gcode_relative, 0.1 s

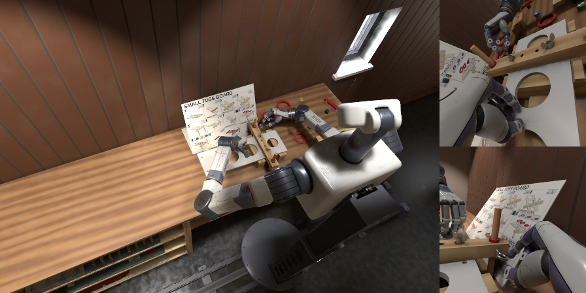R 579 -101 84, -5 76 -64, 61 53 59, 4, tips 15 34 124, 16 61 125, 6 44 74, -10 40 66, -21 39 60. L 480 111 80, 5 -10 -99, -49 86 -11, 13, tips 16 -33 124, 21 -61 126, 4 -61 125, -13 -62 122, -27 -64 109. Base. Camera -200 616 1362, 48 -27 -84, -40 -91 6

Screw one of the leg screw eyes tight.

T1 G91 G1 X-0.3 Y6.6 Z-0.8 A0.1 B-3.0 C2.3 S3.8
T2 G91 G1 X0.0 Y0.0 Z0.0 A0.0 B0.0 C0.0 S27.3
